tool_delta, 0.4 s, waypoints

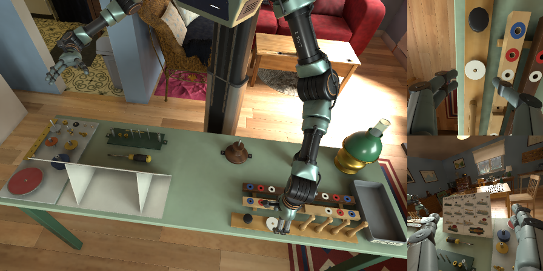R -516 598 795, 22 7 -97, -96 17 -21, 126, tips 0 -75 146, 12 74 147, -12 74 147. L 312 846 324, 0 100 0, 11 0 99, 62, tips 0 40 146, 12 -39 147, -12 -39 147. Base. Camera 916, 4 76 64, 100 -5 0

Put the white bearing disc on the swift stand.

R500500500500500500500 L503501549500500500501t500499500i500500499m500500499 B500500500
